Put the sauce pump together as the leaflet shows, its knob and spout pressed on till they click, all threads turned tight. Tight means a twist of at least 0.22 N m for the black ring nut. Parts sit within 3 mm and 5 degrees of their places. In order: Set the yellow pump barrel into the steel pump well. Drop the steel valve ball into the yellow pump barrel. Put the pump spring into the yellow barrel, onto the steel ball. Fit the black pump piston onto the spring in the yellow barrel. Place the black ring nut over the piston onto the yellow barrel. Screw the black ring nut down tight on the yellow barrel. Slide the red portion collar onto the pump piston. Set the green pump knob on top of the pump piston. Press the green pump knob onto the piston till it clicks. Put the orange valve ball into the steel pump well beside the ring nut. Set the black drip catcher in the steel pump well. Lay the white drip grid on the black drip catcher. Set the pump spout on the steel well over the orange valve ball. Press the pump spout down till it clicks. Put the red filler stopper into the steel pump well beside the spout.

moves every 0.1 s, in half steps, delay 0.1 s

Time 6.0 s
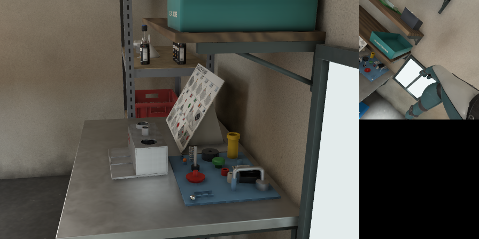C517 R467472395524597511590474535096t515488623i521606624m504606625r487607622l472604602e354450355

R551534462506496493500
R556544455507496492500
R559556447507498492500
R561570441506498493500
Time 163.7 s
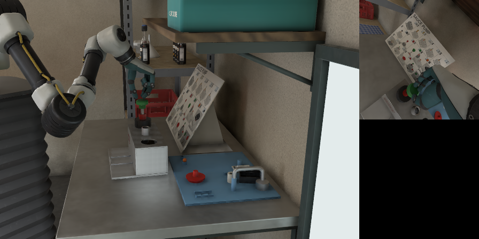C517 R468576569500600500583500556012t515525624i524553625m506551625r490540566l479539559e423572494

Rt501509499i499498499m500496498r500500499
Rt500506500i500498500m500499500r500501500
Rt500506500m500501500r500501500
Rt499504501m500502501r500500501
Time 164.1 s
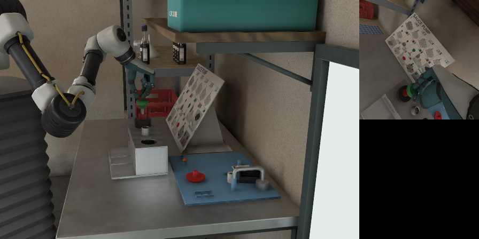C517 R468576569500600500583500556004t515531624i524551625m506549625r490540566l479539559e423572494

Rt500505501
Rt500505500
Rt500506500
Rt500507500
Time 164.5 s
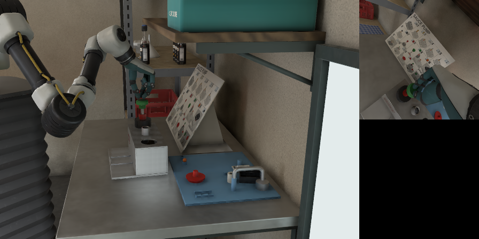C517 R468576569500600500583500556000t515536625i524550625m506550625r490540567l479539559e423572494

R499502504
R501510504t500503499i499498499m500499499r500500499
R499514504t501513495i498494498m499494497r500500498l500501499
R498514502t502522490i497489495m499489494r500500497l501500497
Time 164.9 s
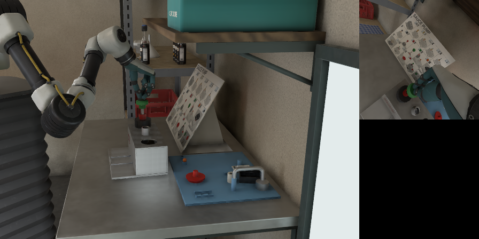C517 R469577570500600500583500556000t515540625i524550625m506550625r490540566l479539559e422573494

R498520502t504527487i496487494m499487493r500500497l501500497
R501526504r500500497l501501497
R501532504t504525488r500500497l501500497
R505538503r500500497l500500498
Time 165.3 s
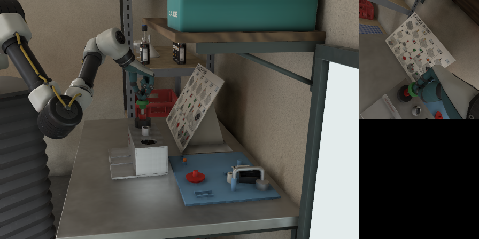C517 R468577570501600501583499556000t513544623i521549625m505548624r490540562l479539556e421574495

R504540501r500500497l500500498
Rr500500497l500500498
Rl500501498
Rr500501498l500501498
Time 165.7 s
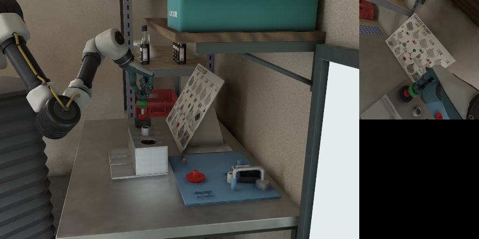C517 R468577570502600501582498557000t513544623i520549625m504548624r490540558l479540552e421574495

Rr500501498
R504532501l500501499
R504520501r499501499l500501499
R504508501t505520491i500490496m501492495l500501500
R502496502t503501498i502505500m501506499r500499502l501499502
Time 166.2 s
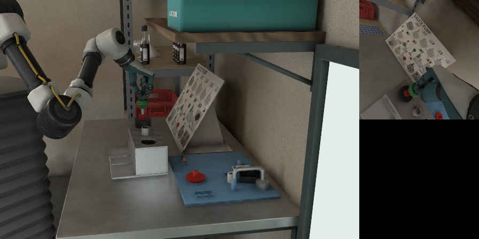C517 R468577570500600500583500556000t513544623i520549625m504548624r490541557l478541551e422573495

R500490502t502479501i503524501m501524501r500499506l501498505
Rt501471501i503528501m501527501r500499505l501498507
R495496503t500473502i501524500m500524501l500499506
R495508505i500512499r500500502
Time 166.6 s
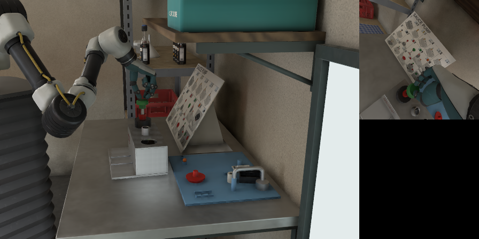C517 R469576570500600500583500556033t515523624i524571626m507571625r490540562l479539557e423572494

R499516504t500511500i499493499m500495500r500500504l500500502
R501520506t500512500i500495500m500496500
R501516504t500509500m500496500
Rt500501500i500501500m500498500
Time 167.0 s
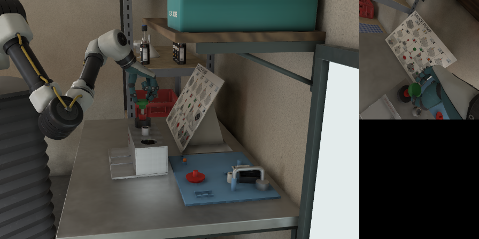C517 R469579570500600500583500556034t515523625i524572625m506573625r490540566l479539560e420575495

Rt501509498i499497499m500496499r500500499l500500499
Ri499496499r500500498l500500498
Rm500497499
Ri500497500r500501498l501501498
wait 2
R501504504t501504500i500498500m500499500
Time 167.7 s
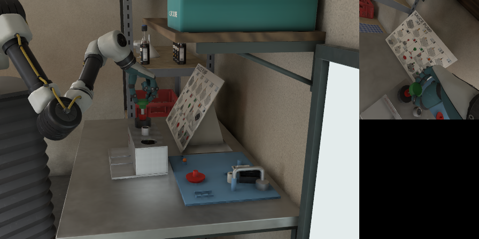C517 R469579570500600500583500556034t514523624i524572625m506572625r490541563l479540557e420575495

R501502504t500499500i500500499m500499500r500499501l500499501
Rt500498500i500502500m500502500
Rt500496500i500505500m500505500
R500504502t500494500i500506500m500507500
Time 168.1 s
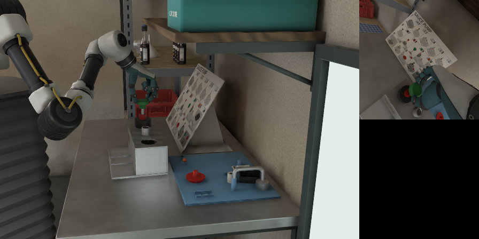C517 R469580570500600500583500556038t514520624i524574625m506574625r490540564l479539558e420575496

R498506502t501494500i500504500m500506500r500500501l500500501
R498502502m500502500
Rt500498500r500500502l500500501
Rl500500501
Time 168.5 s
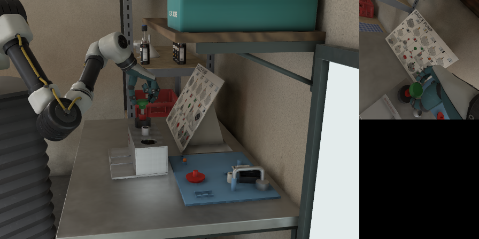C517 R469581570500600500583500556049t515514624i524578625m506579625r490540566l479539559e419575495

Ri500501500
Rt500501500
Rt500505500i500496500m500496500
hold
Rt500505500m500496500
Rt500504500i500496501m500496501
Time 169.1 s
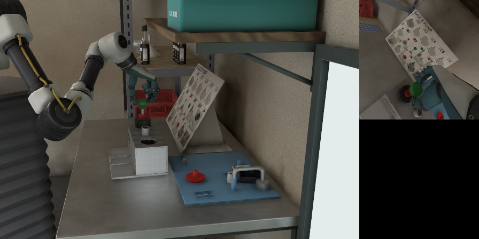C517 R469581570500600500583500556041t515519624i524574625m506575625r490540566l478539560e419575495

Rt500504500i500496501m500496501
Rt500499500i500496500m500495500
Rt500505499m500498499
Rt501516497i499493498m500494498r500501498l501500498
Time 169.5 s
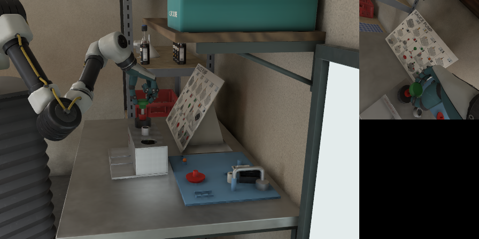C517 R469581570500600500583500556038t515518625i524571626m506571625r490540566l478539560e419575495

Rt503528492i498489497m500490496r500500497
Rt503530491i498487496m499488495l501500497
Rt503529491i498485496m499486495r500500497l501500497
Rr500500497
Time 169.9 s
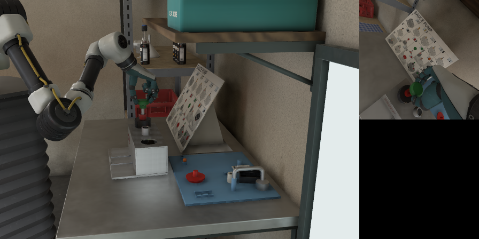C517 R469581570500600500583500556034t515522624i524571625m506571625r490540563l479539556e419575495

Rr500500497l500500498
Rr500500497l500500498
hold
Rr500501497l500501498
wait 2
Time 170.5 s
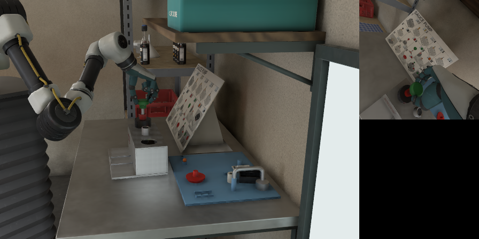C517 R469581570500600500583500556034t515522624i524571625m506571625r490540558l479540553e419575495

R498490502r499501498l500501499
R498482502
R498480502
R497484505r500502499l500501499
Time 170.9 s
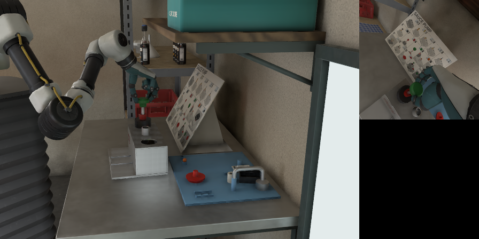C517 R469578570500600500583500556034t515522624i524571625m506571625r490541557l478541552e421574495

R497490505
hold
hold
R498498502
R498504502t502522494i499488497m500490497
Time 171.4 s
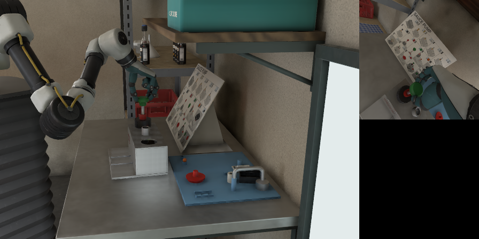C517 R469578570500600500583500556034t515522624i524571625m506571625r490543556l478542551e421574495

R497510503t500507499i500496499m500496499
R497514503t500499500i500501500m500501500
Rt500497500i500503500m500503500
Rt500496500i500505500m500505500
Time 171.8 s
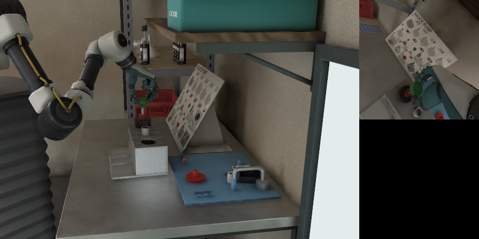C517 R469581570500600500583500556038t514520624i524573625m506573625r490543556l478542551e419575495

Rt501493500i499509500m500508500r500498504l501498502
Ri499506500m500505500r500499503l501498505
Rt500497500i500503500r500498507l500499504
R502488502500502500500l500499503
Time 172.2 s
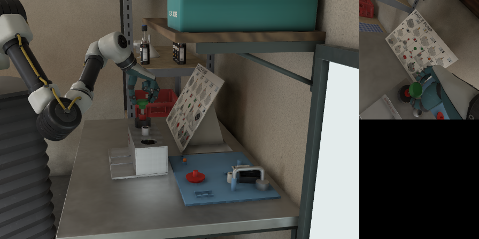C517 R469580570500600500583500556051t515514624i523580625m506579625r490541559l479540554e419575495

R508468500500506500500t500501500r500500504
R527460492500516500500t500513500i500488500m501488500r500500504l501499504
R550472483500528500500
R568496473500536500500t500512500i500489500m500489500
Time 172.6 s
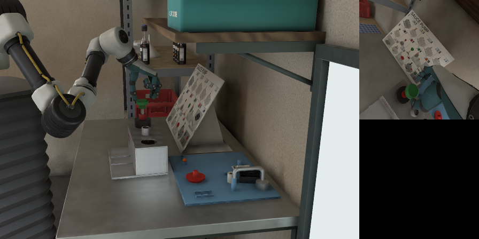C517 R473575568500600500587500550040t515519625i524574625m506574625r490541565l479539558e426570494

R574522466500540500500t501507499i499497499m500497499r500499500
R574548462498538498500t500502500i500498500m500498500
R566570457498536498500t501507498i499496499m500496499r500500499l500500499
R557582453500532498500t500499500i500499500m500499500r500501500l500500501
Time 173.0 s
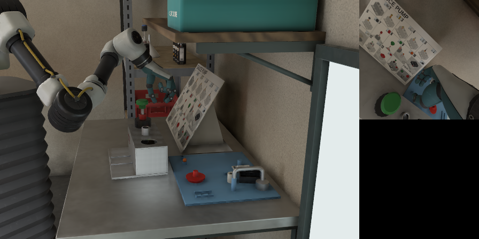C517 R490584560500600500597500522023t515529624i524567625m507566625r490540566l479539559e427569493

R554588447500532498500t500508498i499497499m500496499r500500499l500500499
R550586440500530498500t499496501i500501501m500502501r500500501l500500501
R545580435500530500500
R539572434500526500500m500502501
